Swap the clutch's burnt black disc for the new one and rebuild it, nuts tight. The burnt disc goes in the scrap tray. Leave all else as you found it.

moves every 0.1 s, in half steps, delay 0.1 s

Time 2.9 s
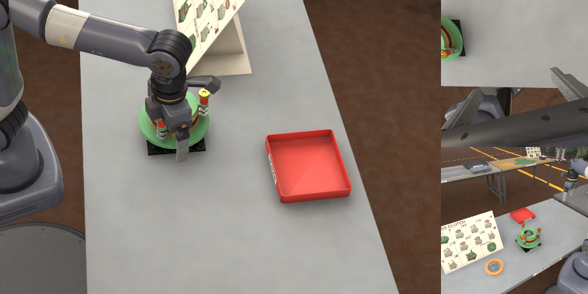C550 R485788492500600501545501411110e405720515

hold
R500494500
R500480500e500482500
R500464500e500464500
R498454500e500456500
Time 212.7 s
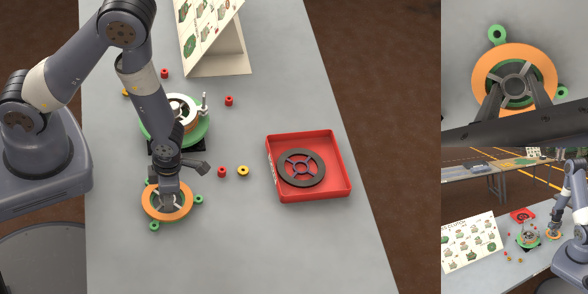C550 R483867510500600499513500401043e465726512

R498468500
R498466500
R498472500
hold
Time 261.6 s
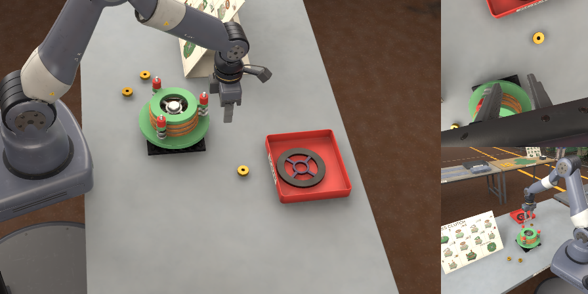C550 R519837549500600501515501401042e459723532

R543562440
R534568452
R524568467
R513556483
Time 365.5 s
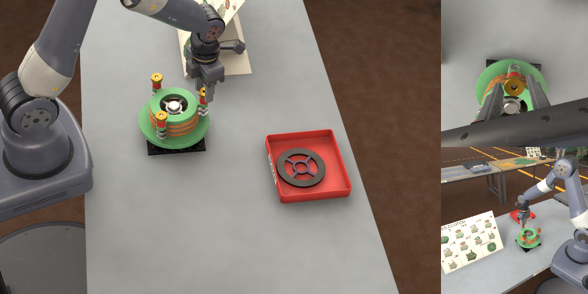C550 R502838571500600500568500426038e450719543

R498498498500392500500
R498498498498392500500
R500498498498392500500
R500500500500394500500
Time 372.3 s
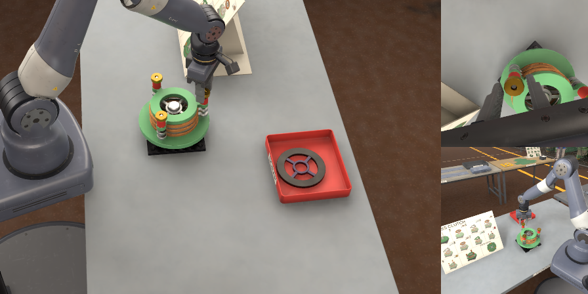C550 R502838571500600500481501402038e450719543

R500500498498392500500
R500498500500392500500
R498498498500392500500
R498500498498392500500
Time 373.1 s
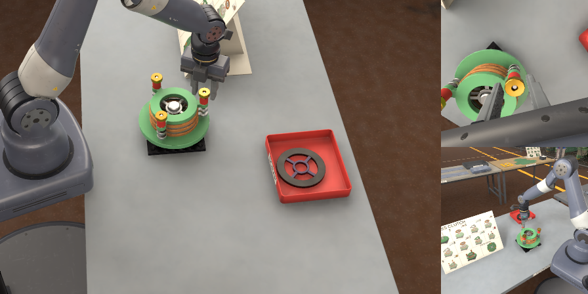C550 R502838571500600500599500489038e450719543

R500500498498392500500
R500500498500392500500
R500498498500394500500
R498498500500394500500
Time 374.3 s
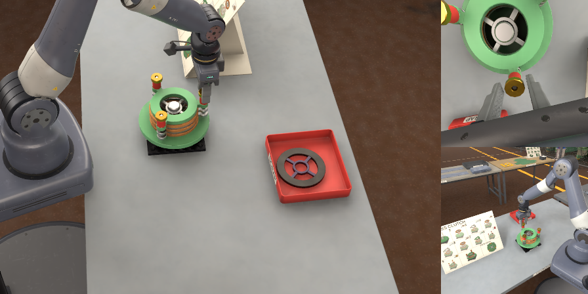C550 R502838571500600500478500598038e450719543

hold
hold
hold
R500498498500512500500
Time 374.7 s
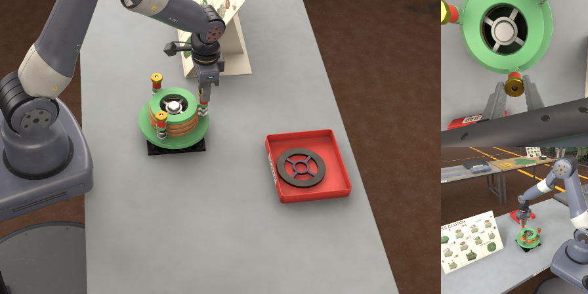C550 R502838571500600501478499598029e450719543

R500498498500550500500
R500498498500588500500
R500498498500604500500
R500498498500606500500
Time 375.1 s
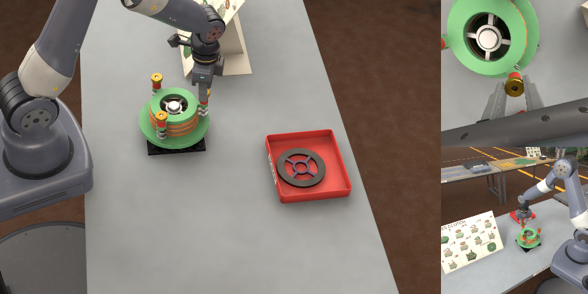C550 R502838571500600500533500594028e450719543

R500498498500608500500
R500498498502608500500
R500498498502608498500
R498500498502610498500
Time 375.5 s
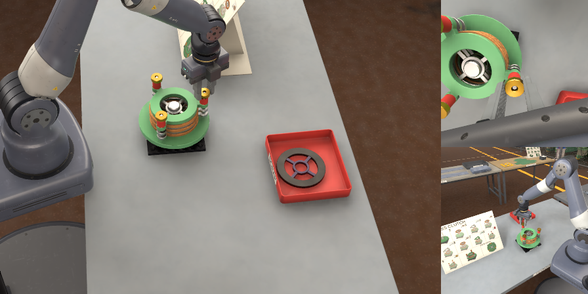C550 R502838571500600500592500539028e450719543

R498500498502608500500
R498500496502608500500
R498500496500608500500
R498500496500610500500
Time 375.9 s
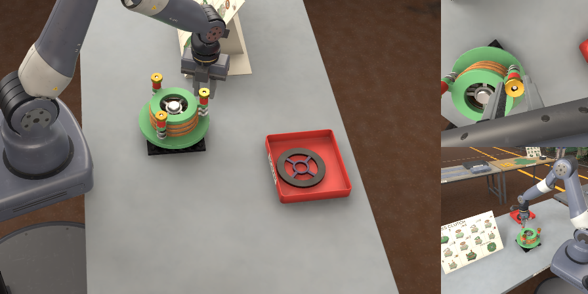C550 R503838571500600500591500459028e450719543

R498500496500606500500
R498500498502608500500
R496500498502608500500
R496500498502608500500
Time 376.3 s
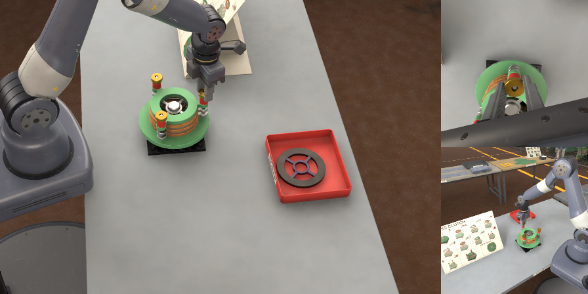C550 R503838571500600500532500405028e450719543

R496500498502606500500
R496500498502610500500
R496500498502610500500
R496500498502608500500
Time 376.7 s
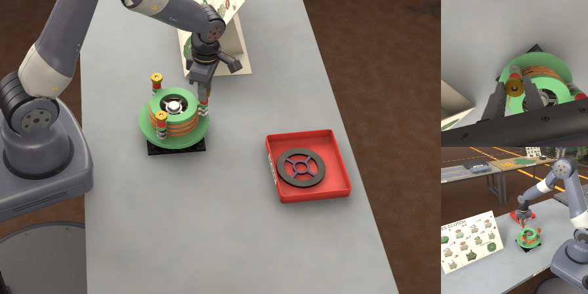C550 R503838571500600499453500412028e450719543

R496500498502608500500
R496500500502608500500
R498500500504608500500
R498500500504610498500
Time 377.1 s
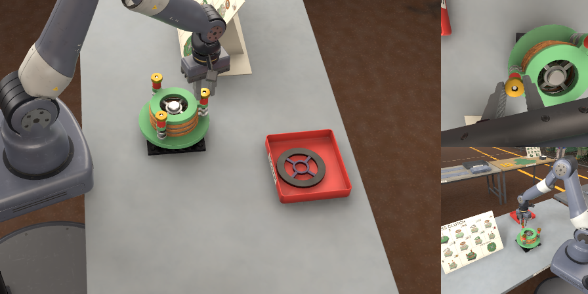C550 R503838570500600500403499475028e450719543

R498500500502606498500
R498500500502608498500
R498500500502610498500
R498500500500596500500
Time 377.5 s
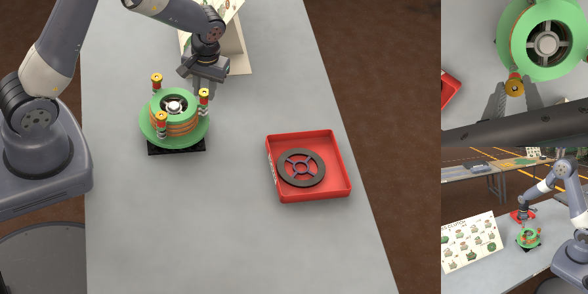C550 R502838571500600500416500554028e450719543

R498500500500558500500
hold
hold
R498500500500500500510
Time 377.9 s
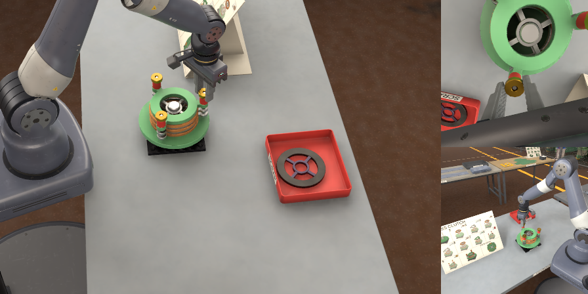C550 R502838571500600500432500574028e450719543

hold
R500498498
R500498498500472500500
R500498498500428500500
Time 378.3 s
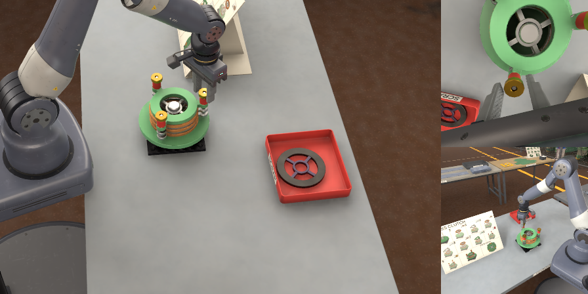C550 R502838571500600500427500568038e450719543

R500500498500398500500
R500500498500390500500
R498498498500392500500
R498498500500394500500
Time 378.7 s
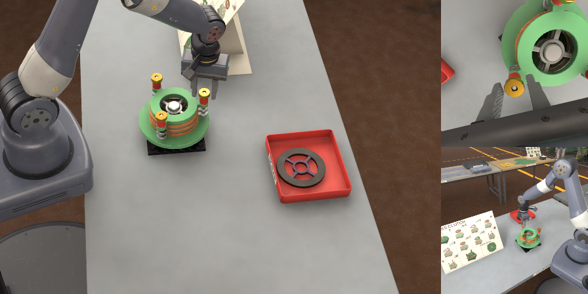C550 R502838571500600500400500496038e450719543

R500498500500392500500
R500500498500394500500
R500500498498390500500
R498500498498392500500
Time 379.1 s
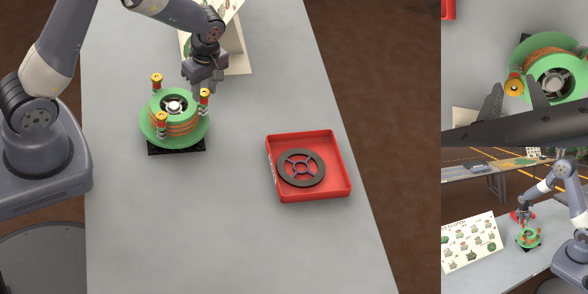C550 R502838571500600500435500424038e450719543

R498498498500392500500
R500498498500392500500
R500498498500390500500
R500500500500394500500
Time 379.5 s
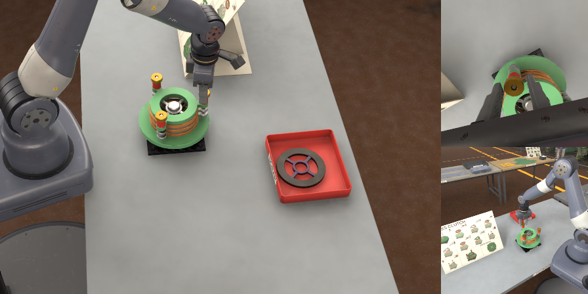C550 R502838571500600500512500401038e450719543

R500500498498392500500
R498498498498392500500
R498498500500392500500
R500500500500394500500
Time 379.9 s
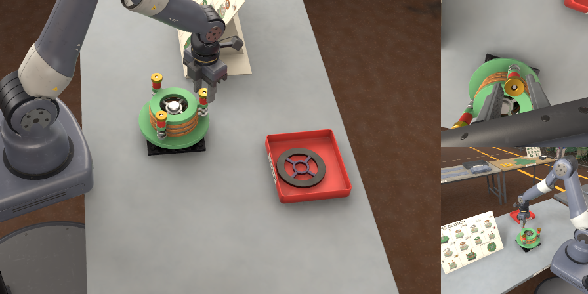C550 R502838571500600500581500441038e450719543

R500500498498392500500
R498498498498392500500
R498498498500392500500
R500500498500392500500
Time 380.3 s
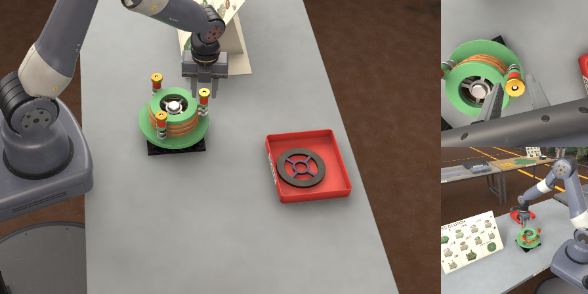C550 R502838571500600500598500520038e450719543

R500500498500394500500
R500498498500392500500
R498498498498392500500
R498498500498392500500
